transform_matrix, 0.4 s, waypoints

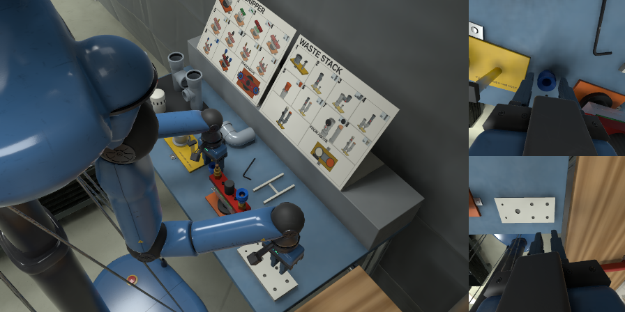R 309 -407 163, 0 0 -100, 1 -100 0, 19. L 466 36 39, -1 0 -100, 1 -100 0, 52. Base. Camera -120 -689 1204, 44 47 -77, 72 -69 0
right matrix: 1.000 0.009 0.002 0.309 0.009 -1.000 -0.003 -0.407 0.002 0.003 -1.000 0.163; gripper: 0.019
left matrix: 1.000 0.006 -0.006 0.466 0.006 -1.000 0.000 0.036 -0.006 0.000 -1.000 0.039; gripper: 0.052
base: 0.000 0.000 0.000

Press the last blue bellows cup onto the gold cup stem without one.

right matrix: 1.000 0.009 0.000 0.309 0.009 -1.000 -0.003 -0.407 0.000 0.003 -1.000 0.163
left matrix: 1.000 0.006 -0.004 0.466 0.006 -1.000 -0.001 0.036 -0.004 0.001 -1.000 0.026
